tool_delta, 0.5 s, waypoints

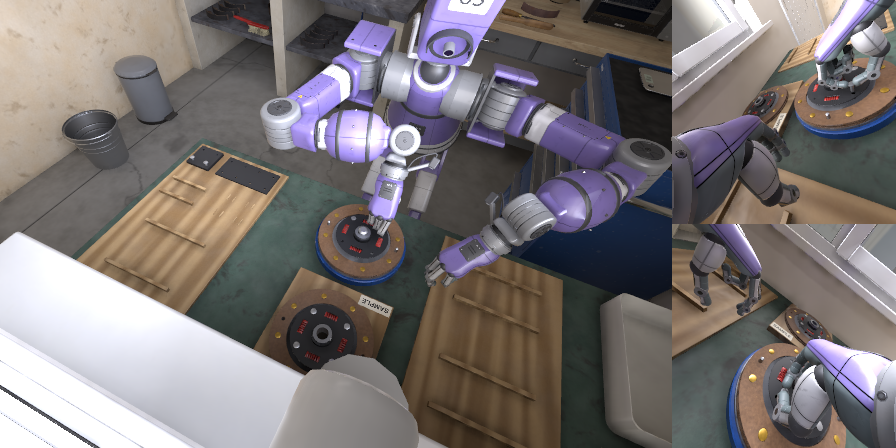R 168 665 487, 1 100 3, -35 3 -93, 0, tips 18 35 107, 19 56 108, 7 44 66, -10 42 59. L 295 657 352, 0 100 0, 93 0 36, 43, tips 14 -18 124, 23 -75 126, 6 -76 126, -10 -40 66. Base. Camera 730, 6 80 59, 100 -7 0

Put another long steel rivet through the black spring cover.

R502500508505500500499t500505498i500497499m500500500r500500500 L500500500500500500501t500500500i500499500r500500500 B500500500
